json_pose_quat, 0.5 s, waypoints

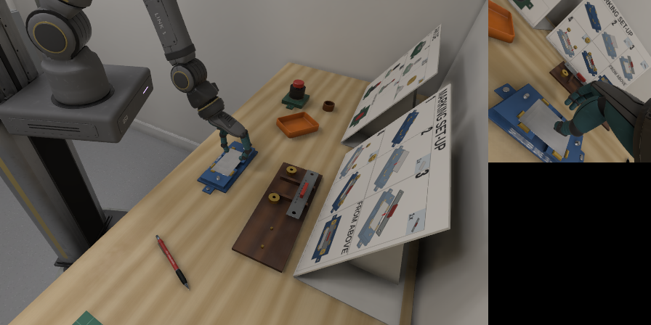R 463 -79 56, 4 -1 -100, 92 -40 4, 34, tips 13 16 104, 18 63 105, 3 62 105. Camera 512 -654 539, -3 74 -67, 100 8 4
{"arm": {"position": [0.463, -0.079, 0.056], "rotation": [0.014, 0.837, 0.548, 0.013], "gripper": 0.034, "thumb": [0.013, 0.016, 0.104], "index": [0.018, 0.063, 0.105], "middle": [0.003, 0.062, 0.105]}}

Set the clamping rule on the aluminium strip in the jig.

{"arm": {"position": [0.570, -0.132, 0.084], "rotation": [0.048, 0.830, 0.553, 0.046], "gripper": 0.023, "thumb": [0.013, 0.023, 0.104], "index": [0.018, 0.057, 0.106], "middle": [0.003, 0.059, 0.105]}}
